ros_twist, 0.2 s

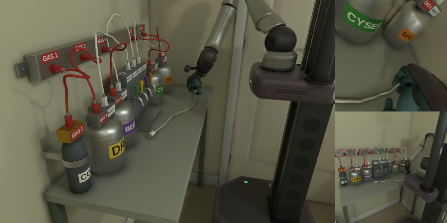R 406 -135 50, -12 0 -99, 68 -73 -8, 17, tips 17 24 106, 17 69 107, 6 44 74, -10 40 66, -22 39 60. Base. Camera 250 1084 508, 22 -88 -41, -97 -24 0

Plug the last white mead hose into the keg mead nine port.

twist: {linear: {x: 0.000, y: -0.041, z: 0.001}, angular: {x: 0.11, y: 0.05, z: -0.70}}
gripper: {position: 0.017}
thumb: {thumb_x: 0.000, thumb_y: 0.000, thumb_z: 0.000}
index: {index_x: 0.000, index_y: 0.000, index_z: 0.000}
middle: {middle_x: 0.000, middle_y: 0.000, middle_z: 0.000}
ring: {ring_x: 0.000, ring_y: 0.000, ring_z: 0.000}
little: {little_x: 0.000, little_y: 0.000, little_z: 0.000}
cmd_vel: {linear: {x: 0.000, y: 0.000}, angular: {z: 0.00}}
